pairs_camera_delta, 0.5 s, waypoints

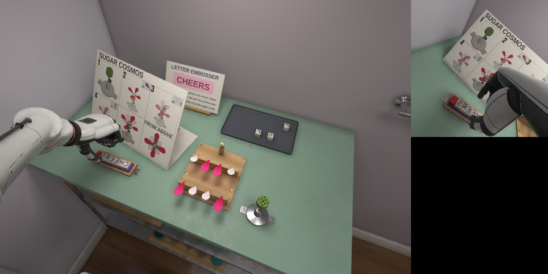R -341 41 806, 0 62 79, 35 -74 58, 30, tips 21 30 177, 21 103 178, 9 60 104, -14 58 93, -31 56 85. Base. Camera 1634, 0 -62 -78

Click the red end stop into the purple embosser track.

position x=+78 y=+14 z=-54 rotation rx=-0.4 ry=+0.2 rz=-0.1 grip=+1 thumb thumb_x=+0 thumb_y=+0 thumb_z=+0 index index_x=+0 index_y=+0 index_z=+0 middle middle_x=-1 middle_y=+2 middle_z=+2 ring ring_x=+0 ring_y=-1 ring_z=+1 little little_x=+0 little_y=+0 little_z=+0 | base forward=+0 left=+0 turn_left=+0.0
